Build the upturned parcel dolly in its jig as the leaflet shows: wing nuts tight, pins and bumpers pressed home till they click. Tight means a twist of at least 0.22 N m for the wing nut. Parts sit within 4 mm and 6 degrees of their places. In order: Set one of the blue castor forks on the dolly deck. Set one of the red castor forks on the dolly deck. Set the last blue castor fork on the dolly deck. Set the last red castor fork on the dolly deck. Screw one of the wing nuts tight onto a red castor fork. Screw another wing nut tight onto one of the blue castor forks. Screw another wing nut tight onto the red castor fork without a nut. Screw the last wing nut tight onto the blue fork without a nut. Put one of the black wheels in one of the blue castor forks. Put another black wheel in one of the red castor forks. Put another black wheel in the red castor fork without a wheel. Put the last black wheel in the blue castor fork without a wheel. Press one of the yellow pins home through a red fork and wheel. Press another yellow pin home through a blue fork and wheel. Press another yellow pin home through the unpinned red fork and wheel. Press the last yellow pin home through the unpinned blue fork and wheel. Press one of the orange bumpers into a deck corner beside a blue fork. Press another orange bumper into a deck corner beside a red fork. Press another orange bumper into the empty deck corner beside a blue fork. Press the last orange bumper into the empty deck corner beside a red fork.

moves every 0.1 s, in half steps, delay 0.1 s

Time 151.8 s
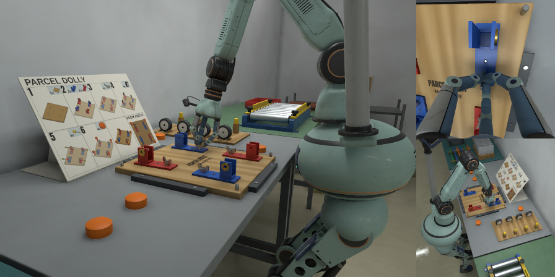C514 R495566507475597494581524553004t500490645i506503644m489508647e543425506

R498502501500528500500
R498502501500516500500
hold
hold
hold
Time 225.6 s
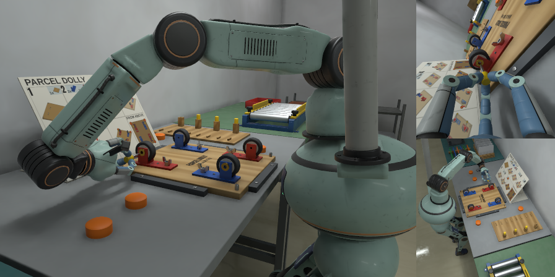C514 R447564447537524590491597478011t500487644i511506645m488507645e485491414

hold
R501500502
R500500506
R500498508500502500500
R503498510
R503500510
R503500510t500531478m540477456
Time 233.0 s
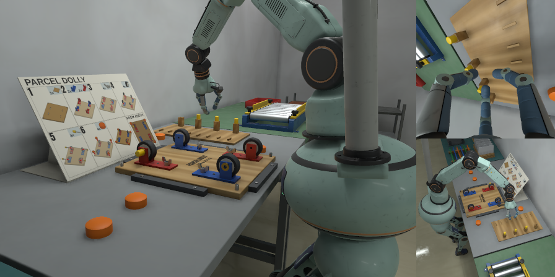C514 R503547578518591538404525485031t500476646i520511646m480512647e530440495

R534514578491512511500
R521516548494510508500
R512516526497506505500
R503508512
R501502502500500500500
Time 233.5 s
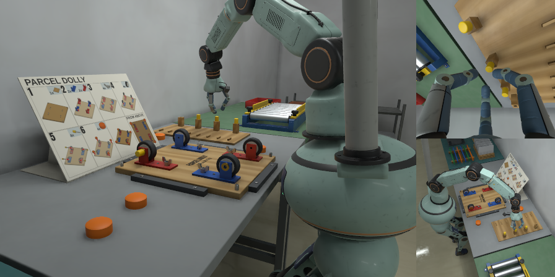C514 R511551596513595528401516494031t500476646i520511646m480512647e535452509

hold
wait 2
R499506498
R499514496
R499524496
R499530496t500504500i496498500m504497500
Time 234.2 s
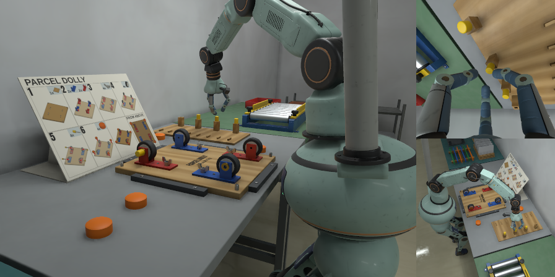C514 R511552596513595528401516494031t500476646i520511646m480512647e535453509

R499530496
R499524498t500504500i496498500m504497500
R500516500t500504500i496498500m504497500
R500510500t500504500i496498500m504498500
Rt500504500i496498500m505498500
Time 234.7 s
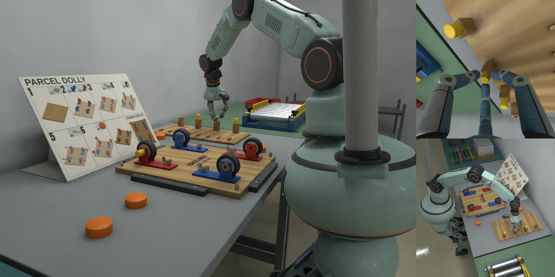C514 R511559596513595528401516494022t500481646i516509647m484509647e534456510

Rt500504500i496497500m505498500
Rt500499500i496497500m501500500
Rt500507497i490494495m511494494
Rt500522487i473485479m528484478
Rt500528482i467482471m534480471
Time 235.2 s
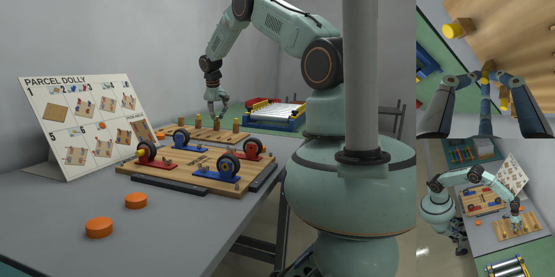C514 R511560596513595528401516494014t500484646i512507647m487507647e534456510

R500498500
R500486500i469483473m532481473
R498470501t500526484i470482474
R498446501496500501500
R499426498489500505500
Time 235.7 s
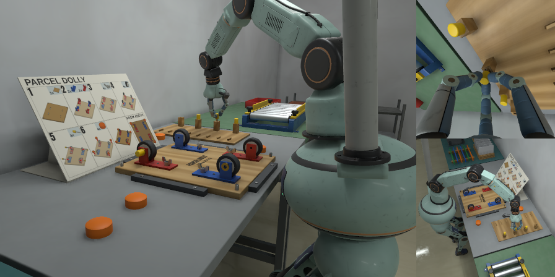C514 R510555595513595527401515494011t500485645i509507645m490509646e534454510

R495428485476502511500t500530480i470480472m529474470
R488446466463500517500t500533475i469479467m527470467
R477478442447500526500t500536472i466477463m529468462
R468512422436500531500
R463534411431498533500
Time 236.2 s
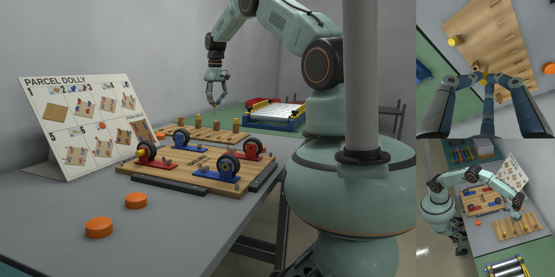C514 R506543585498600495400497493008t500485645i507506644m496511644e539452511

R461544405429498534500t500536472i467478464m529467462
R462550401429500536500
R461554397427502536500
R458554396427500536500i468478465m528466461
R460554399429500536500
